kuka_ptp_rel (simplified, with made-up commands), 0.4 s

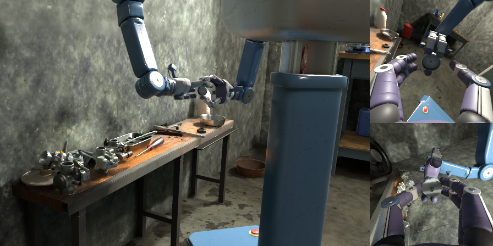R joints 81 -13 69 77 -97 -155, 375 87 271, -45 88 12, 26 0 97, 32, tips 0 -26 145, 12 23 146, -12 24 146. L joints 89 25 119 -84 86 85, 366 105 275, 47 -87 -13, -76 -48 44, 66, tips 0 46 145, 12 -37 147, -12 -37 147. Torso joints 675. Camera -862 554 460, 93 -30 -23, -30 -95 5

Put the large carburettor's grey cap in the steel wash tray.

R: GRIP(18.0)
L: PTP_REL {A1 -0.01, A2 -1.16, A3 -0.01, A4 1.02, A5 0.54, A6 0.07}
L: GRIP(54.4)
L: SET_thumb({thumb_x 0.0, thumb_y -5.1, thumb_z 0.0})
L: SET_index({index_x 0.0, index_y 1.2, index_z 0.0})
L: SET_middle({middle_x 0.0, middle_y 1.4, middle_z 0.0})
